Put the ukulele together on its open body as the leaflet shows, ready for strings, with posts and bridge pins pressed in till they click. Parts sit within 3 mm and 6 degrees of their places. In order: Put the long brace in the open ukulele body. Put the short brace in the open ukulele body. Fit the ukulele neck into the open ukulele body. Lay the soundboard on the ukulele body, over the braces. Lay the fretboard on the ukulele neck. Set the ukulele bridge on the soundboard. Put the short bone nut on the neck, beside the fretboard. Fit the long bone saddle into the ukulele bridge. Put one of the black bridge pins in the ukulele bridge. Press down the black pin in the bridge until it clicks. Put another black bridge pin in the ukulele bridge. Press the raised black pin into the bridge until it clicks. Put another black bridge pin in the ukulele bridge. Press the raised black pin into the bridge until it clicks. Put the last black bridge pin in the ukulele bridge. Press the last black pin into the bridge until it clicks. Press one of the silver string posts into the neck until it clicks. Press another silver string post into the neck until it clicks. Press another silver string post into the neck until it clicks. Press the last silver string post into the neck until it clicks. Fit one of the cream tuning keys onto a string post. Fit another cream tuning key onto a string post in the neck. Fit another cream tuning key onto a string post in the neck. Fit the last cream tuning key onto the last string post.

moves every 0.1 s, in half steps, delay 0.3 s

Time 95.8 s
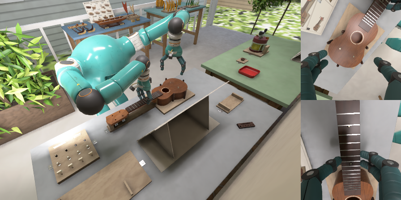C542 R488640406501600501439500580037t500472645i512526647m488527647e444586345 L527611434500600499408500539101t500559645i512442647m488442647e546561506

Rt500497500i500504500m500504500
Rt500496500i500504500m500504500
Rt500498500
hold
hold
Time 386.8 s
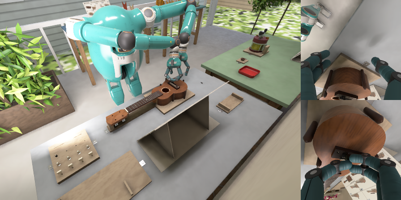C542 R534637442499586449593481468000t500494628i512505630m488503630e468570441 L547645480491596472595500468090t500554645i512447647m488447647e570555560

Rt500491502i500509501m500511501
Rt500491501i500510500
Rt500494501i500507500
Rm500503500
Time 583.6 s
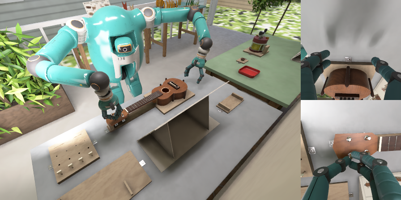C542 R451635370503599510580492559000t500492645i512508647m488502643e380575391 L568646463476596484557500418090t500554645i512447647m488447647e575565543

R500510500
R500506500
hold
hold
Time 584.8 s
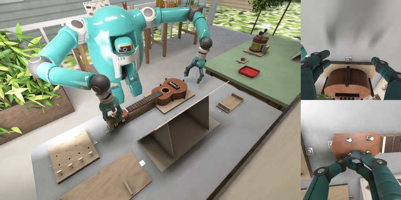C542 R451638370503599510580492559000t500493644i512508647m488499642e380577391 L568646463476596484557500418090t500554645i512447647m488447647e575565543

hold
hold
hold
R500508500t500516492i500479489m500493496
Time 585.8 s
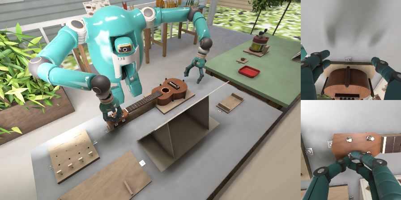C542 R451638370503599510580492560000t500493644i512508647m488499643e380577391 L568646463476596484557500418090t500554645i512447647m488447647e575565543

Rt500510495m500497498
hold
Rt500510496
Ri500483492
R498502500m500498499
R498504502t500508497i500487494
Rt500503499i500495498m500499500
Rt500499500i500501500m500501500
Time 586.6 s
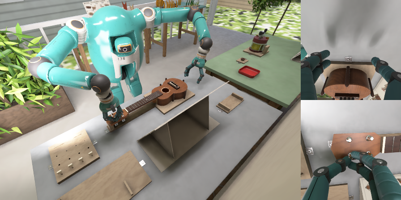C542 R451638370503599510580492560000t500492645i512508647m488500643e380577391 L568646463476596484557500418090t500554645i512447647m488447647e575565543

Rt500498500i500502500m500502500
Rt500497500i500503500m500503500
R500502500t500496499i500504499m500505500
Rt500494500i500504499m500509502
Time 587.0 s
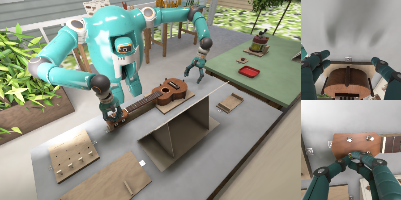C542 R451638370503599510580492560000t500491645i512509647m488500643e380577391 L568646463476596484557500418090t500554645i512447647m488447647e575565543

Rt500496500m500509503
Rm500508502
Rm500505501
Rm500503501
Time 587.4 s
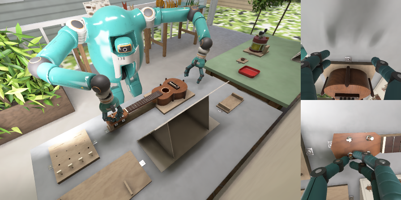C542 R451638370503599510580492559005t500487645i512513646m488505643e380577391 L568646463476596484557500418090t500554645i512447647m488447647e575565543

Rm500502501
hold
hold
R500484500e498486498
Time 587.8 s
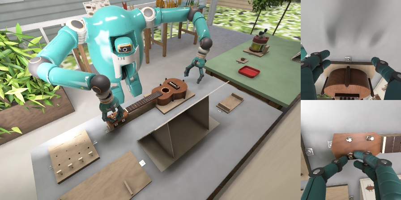C542 R451638370503599510580492559013t500485645i512515646m488514646e380577391 L568646463476596484557500418090t500554645i512447647m488447647e575565543

R498470500500502500500t500496500i500504500m500505500e496478496
R496462496496512498500
R493464493493522495500
R488470487487538491500
R482482486485552490500
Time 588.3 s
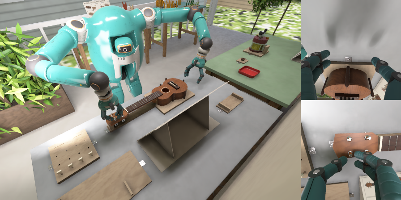C542 R451634370503600509581492558016t500483645i512516646m488516646e379575391 L568646463476596484557500418090t500554645i512447647m488447647e575565543

R478490484484558484500
R478494482486562482500
R478498482488562479500
R478500480489560475500
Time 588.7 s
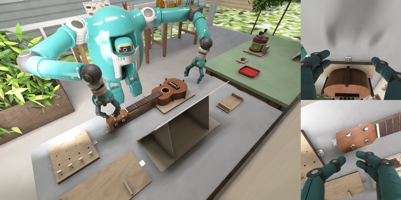C542 R448628367511599497595490530021t500481645i512518646m488519646e372571392 L568646463476596484557500418090t500554645i512447647m488447647e575565543

R475504479491560473500
R473506479491560471500
R473508479492558469500
R473508477494556466500
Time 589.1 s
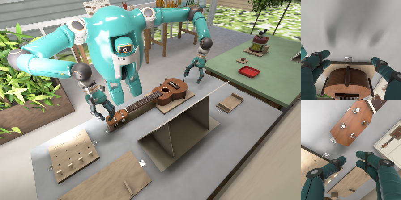C542 R443628362523595480596474487021t500481645i512519646m488519646e360570396 L568646463476596484557500418090t500554645i512447647m488447647e575565543

R473510477496556462500e455494529
R473512477497554460500
R473512477499552458500
R473516477501550456500
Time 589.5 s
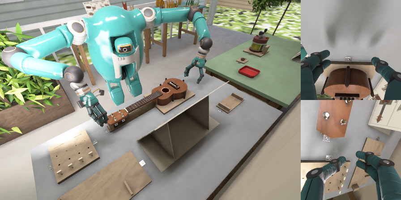C542 R438629357533587463572451451021t500481645i512519646m488519646e349570402 L568646463476596484557500418090t500554645i512447647m488447647e575565543

R475514475503548453500
R477516474503546453500
R477518476502544451500
R479518478504542447500
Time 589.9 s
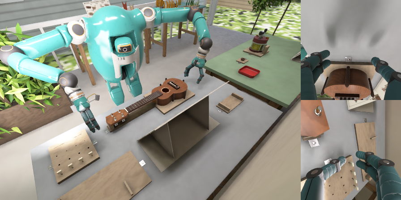C542 R432632351542574448529434431021t500481645i512519646m488519646e341571408 L568646463476596484557500418090t500554645i512447647m488447647e575565543

R481518476506540445500
R481520476506538445500
R483524476506534445500
R485526476506528447500
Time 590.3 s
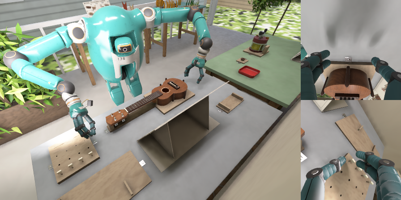C542 R428635346549558435480435427021t500481645i512519646m488519646e335579415 L568646463476596484557500418090t500554645i512447647m488447647e575565543

R490526479505522453500
R494526483504518463500
R500526484503512477500
R504522485501506488500
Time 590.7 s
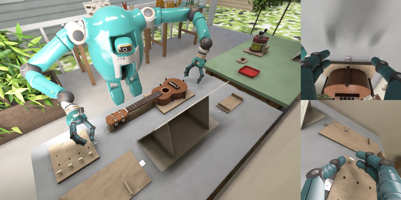C542 R424640340553541426441456433021t500481645i512519646m488519646e333601426 L568646463476596484557500418090t500554645i512447647m488447647e575565543

R503512492
R502504498
hold
hold
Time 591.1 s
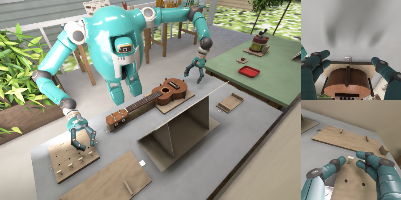C542 R424645337554534423430467437021t500481645i512519646m488519646e338615432 L568646463476596484557500418090t500554645i512447647m488447647e575565543

R505508493500498500500
R511516487498498500500
R512518484496498498500 L500500500
R513514486
R509508487
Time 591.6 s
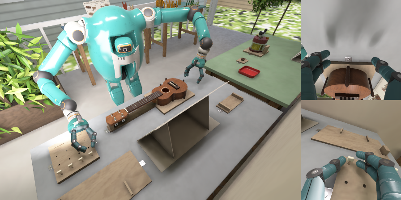C542 R425646335554534423430467436021t500481645i512519646m488519646e339616432 L568646463476596484557500418090t500554645i512447647m488447647e575565543

R507506489
hold
hold
hold
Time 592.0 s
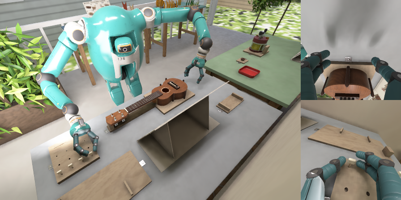C542 R427649332555532423431466436021t500481645i512519646m488519646e343618430 L568646463476596484557500418090t500554645i512447647m488447647e575565543

hold
R498500498
Rt500503500i500496500m500496500
R500500498t500504500m500495500
Rt500504500i500496500
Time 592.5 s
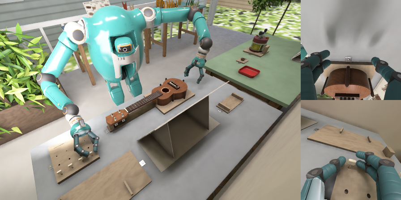C542 R428649332555532423431466436021t500481645i512519646m488519646e343619430 L568646463476596484557500418090t500554645i512447647m488447647e575565543

Rt500504500i500496500m500495500
Rt500499500i500496500m500499500
Rt500499500i500496500m500500499
Ri500495500m500500499
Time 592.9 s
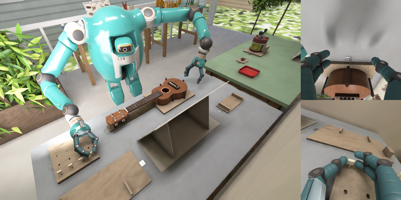C542 R428649332555532423431466436014t500484645i512515646m488515647e343618430 L568646463476596484557500418090t500554645i512447647m488447647e575565543

hold
Ri500495500
Ri500495500
Rt500502500i500499500m500499500
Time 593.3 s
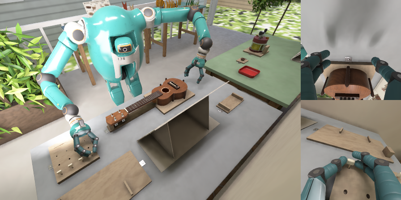C542 R428649332555532423431466436012t500483646i512510646m488515646e343618430 L568646463476596484557500418090t500554645i512447647m488447647e575565543

Rt500506498i500498498m500496499
Rt500506498i500498498
Rm500495499
Ri500499500
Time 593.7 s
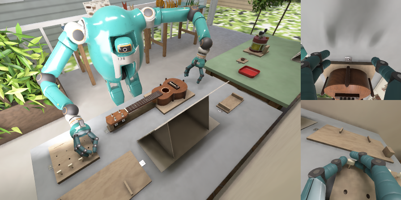C542 R428649332555532423431466436010t500484646i512506646m488515646e343618430 L568646463476596484557500418090t500554645i512447647m488447647e575565543

Rm500494498
hold
R500498500
R500488500e493488493
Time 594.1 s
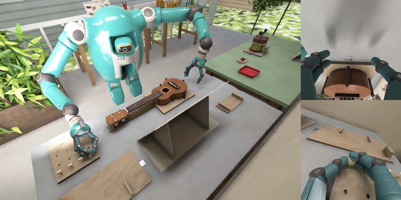C542 R428649332555532423431466436007t500486645i512504645m488515647e343618430 L568646463476596484557500418090t500554645i512447647m488447647e575565543

R500478500500500502500
R506476503504500504500
R517476508511500509500
R530480515522500518500
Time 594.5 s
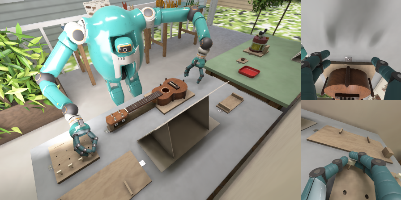C542 R428647332555532423431466436007t500486645i512504645m488515647e343617429 L568646463476596484557500418090t500554645i512447647m488447647e575565543

R539486520531502527500
R541492523540502534500
R539500526549502537500
R539504524551502538500
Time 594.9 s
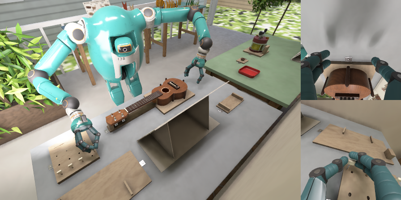C542 R432643334551546427434467433007t500486645i512504645m488515647e342608422 L568646463476596484557500418090t500554645i512447647m488447647e575565543

R539508524551500540500
R539510528551500540500
R540510530551500538500
R540508530551500538500
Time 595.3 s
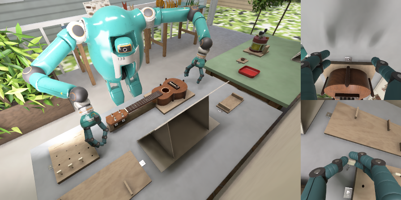C542 R440644340532580449440475424007t500486645i512504645m488515647e353596406 L568646463476596484557500418090t500554645i512447647m488447647e575565543

R540506532551500538500
R542504535549500537500
R540500536544502533500
R536498532535502528500
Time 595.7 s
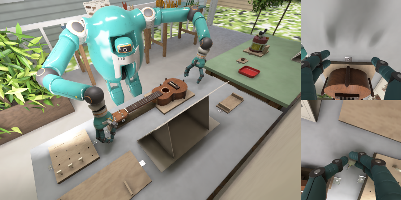C542 R448646347505599484446489417007t500486645i512504645m488515647e377593395 L568646463476596484557500418090t500554645i512447647m488447647e575565543

R531500527529500523500
R523502522520500516500
R516504514511500511500
R507504507
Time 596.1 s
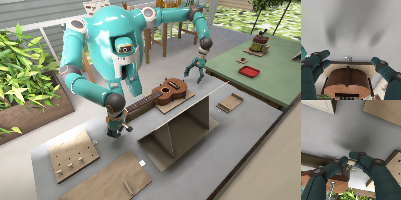C542 R456647355482597515447503416007t500486645i512504645m488515647e406589393 L568646463476596484557500418090t500554645i512447647m488447647e575565543

hold
hold
hold
R498500502498498498500
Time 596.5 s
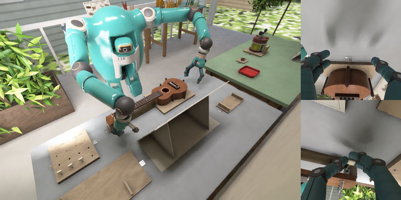C542 R459647359476594523446506416007t500486645i512504645m488515647e419587396 L568646463476596484557500418090t500554645i512447647m488447647e575565543

R497500506496494498500
R496500504498494498500
Rt500503500m500493498
R500500500
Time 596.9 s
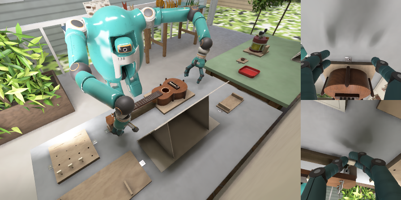C542 R459647359476595521448506415007t500486645i512504645m488515647e417587395 L568646463476596484557500418090t500554645i512447647m488447647e575565543

hold
hold
Rt500505498i500499500
hold
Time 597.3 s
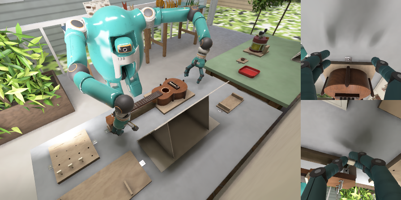C542 R459647359476595520449505414007t500485646i512504645m488514647e415588395 L568646463476596484557500418090t500554645i512447647m488447647e575565543

R498500504
R495500507
R495500507
R495500507
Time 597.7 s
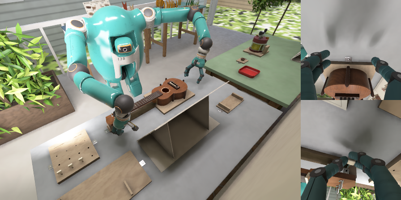C542 R459647359476595520449505414006t500486646i512503645m488514647e415588395 L568646463476596484557500418090t500554645i512447647m488447647e575565543

hold
hold
hold
R496500504
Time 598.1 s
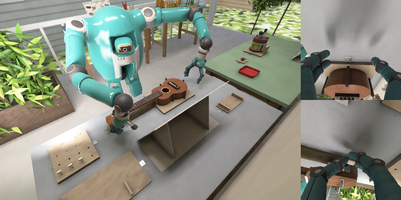C542 R457647361476595520449505414006t500486646i512503645m488514647e412589395 L568646463476596484557500418090t500554645i512447647m488447647e575565543

R493500509e483498496
R491500511e479496494
R493500509e483496496
R495500507
hold
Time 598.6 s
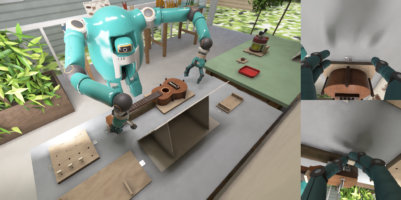C542 R457647362476595520449506414006t500486646i512503645m488514647e410589394 L568646463476596484557500418090t500554645i512447647m488447647e575565543

R500500500
hold
Rt500503499m500494498
Rt500501500m500498500
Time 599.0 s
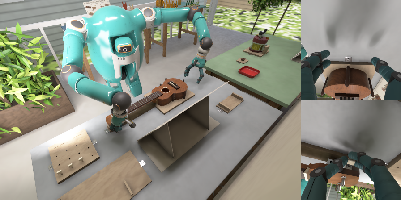C542 R456647363476595520449505414006t500486646i512503645m488514647e408589394 L568646463476596484557500418090t500554645i512447647m488447647e575565543

Rt500499500i500501500m500501500
Rt500498500i500503500m500502500
Rt500497499i500504500m500503499
Rt500496499i500505500m500504499
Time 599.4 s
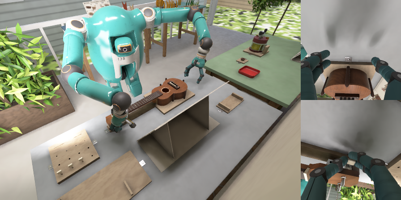C542 R456647363476595520449505414007t500485646i512503645m488515647e408589394 L568646463476596484557500418090t500554645i512447647m488447647e575565543

Rt500496500i500512501m500504500
Rt500498500m500501500
Ri500509501
hold
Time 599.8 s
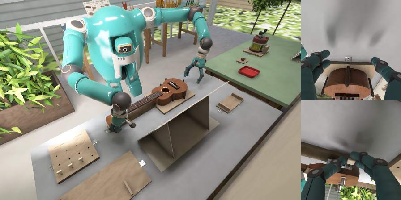C542 R456647363476595520449505414014t500481645i512507645m488518646e408589394 L568646463476596484557500418090t500554645i512447647m488447647e575565543

hold
R500486500
R500472500e491480493
R494460497496500496500e477476491
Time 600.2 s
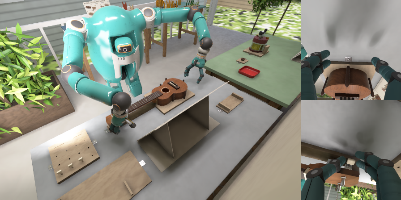C542 R456647363476595520449505414021t500480645i512518646m488519646e408589394 L568646463476596484557500418090t500554645i512447647m488447647e575565543

R485456494489500491500e454482489
R470458483474502483500
R455468477463502472500
R444474470456500465500
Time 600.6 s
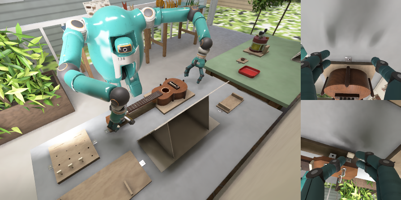C542 R455640363478596517449504414021t500480645i512518646m488519646e406586392 L569646463476596484557500418090t500554645i512447647m488447647e575565543

R440484467451500463500
R436494465451502463500
R431500462453502461500
R431504458453500461500
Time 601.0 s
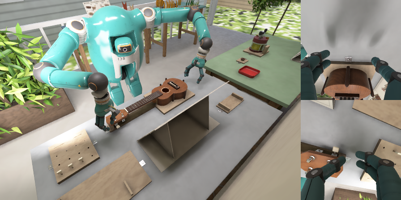C542 R445634356499599488448489415021t500480645i512518646m488519646e381584392 L568646463476596484557500418090t500554645i512447647m488447647e575565543

R430508456451500461500
R434514455451500459500e400484572
R441518457453498459500
R449524460455496461500
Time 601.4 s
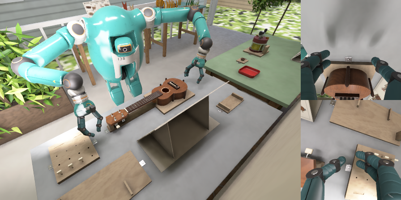C542 R431634346526585453442475422021t500480645i512518646m488519646e351582403 L568646463476596484557500418090t500554645i512447647m488447647e575565543

R457532461458498465500
R468536463464500470500
R478538468473500477500
R491534477484500488500
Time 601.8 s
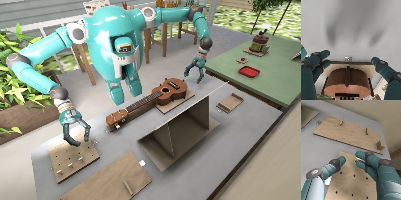C542 R419637337548553430435468431021t500480645i512518646m488519646e333584418 L568646463476596484557500418090t500554645i512447647m488447647e575565543

R500528484493502495500
R503514492
hold
hold
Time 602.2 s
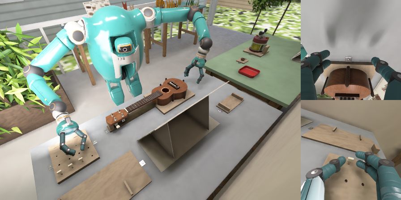C542 R416643330554534423431466436021t500480645i512518646m488519646e333605428 L568646463476596484557500418090t500554645i512447647m488447647e575565543

hold
hold
R505508491
R508516485498500500500
R510518485
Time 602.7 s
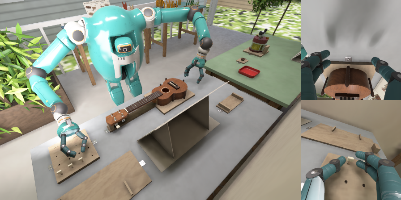C542 R416645330554533423430466437021t500480645i512518646m488519646e335608429 L568646463476596484557500418090t500554645i512447647m488447647e575565543

R513514486
R511508487
R507506489
R504504496500498500500
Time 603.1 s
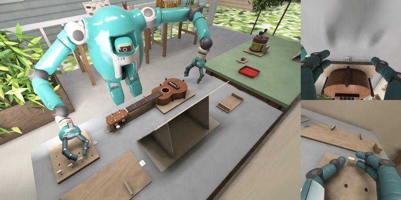C542 R418648327554533422430466437021t500480645i512518646m488519646e338610428 L568646463476596484557500418090t500554645i512447647m488447647e575565543

R502500498
hold
hold
hold
